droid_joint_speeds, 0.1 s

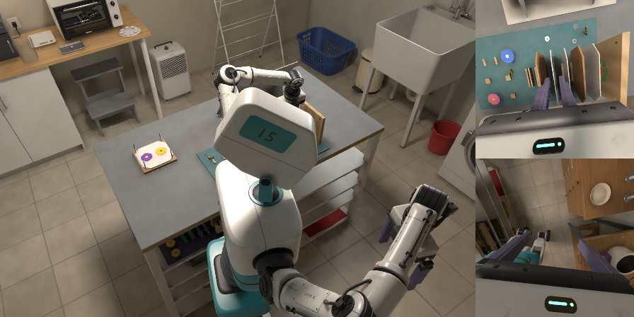R joints -16 138 46 101 139 -98 41, 360 -254 1239, 0 0 -100, 0 -100 0, 128. L joints 7 120 -25 97 -69 74 -75, 323 599 1023, -5 13 -99, 95 33 0, 24. Torso joints 389. Base. Camera -109 -649 2132, 11 69 -72, 98 -19 -4

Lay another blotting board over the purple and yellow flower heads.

[0.01, -0.01, 0.00, 0.00, 0.00, 0.00, 0.00, 0.00, 0.01, 0.01, -0.01, 0.01, 0.00, 0.00, 0.00, 1.00, 0.000, 0.000, 0.000, 0.00]
